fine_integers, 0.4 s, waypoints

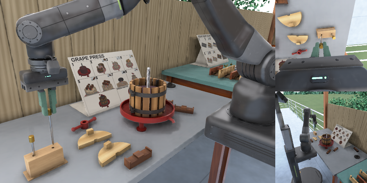R 445 551 190, 1 1 -100, 1 100 1, 12. Base. Camera -105 741 440, 67 -67 -34, -70 -71 2
44550,55111,18966,104,31275,189,1242,0,0,0

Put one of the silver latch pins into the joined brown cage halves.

44907,46902,25269,6099,30705,189,0,0,9,0
